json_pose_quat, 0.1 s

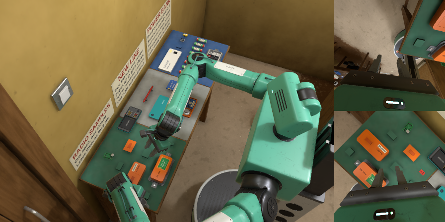R 525 113 83, 32 28 -90, 80 -60 10, 35. L 439 368 80, -38 4 -92, 0 -100 -4, 46. Base. Camera 232 625 1240, 22 -52 -82, -92 -39 0
{"right": {"position": [0.525, 0.113, 0.083], "rotation": [0.051, -0.868, -0.446, -0.212], "gripper": 0.035}, "left": {"position": [0.439, 0.368, 0.080], "rotation": [0.021, -0.981, -0.005, 0.193], "gripper": 0.046}, "base": [0.000, 0.000, 0.000]}

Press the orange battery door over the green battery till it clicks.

{"right": {"position": [0.567, 0.105, 0.083], "rotation": [0.073, -0.934, -0.281, -0.210], "gripper": 0.034}, "left": {"position": [0.440, 0.368, 0.080]}}
